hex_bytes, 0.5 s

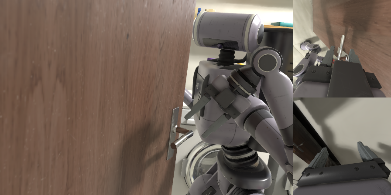R 4 281 1507, -77 7 -63, -60 26 76, 94. L 146 206 692, -57 80 17, -72 -59 36, 48. Camera 1278, 2 22 98, 100 -10 0

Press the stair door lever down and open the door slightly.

8008008008008008000008018026868008008007CB
